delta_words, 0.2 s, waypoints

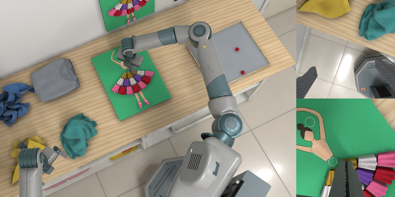R -110 1630 755, 0 100 -1, 92 0 -40, 3. L -413 1375 185, 0 100 0, 59 0 81, 128. Base. Camera 2479, -1 94 34, 100 1 0

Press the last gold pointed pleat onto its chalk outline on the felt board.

R down 8 tipaway 0 open 3 L right 0 tipaway 0 B500500500
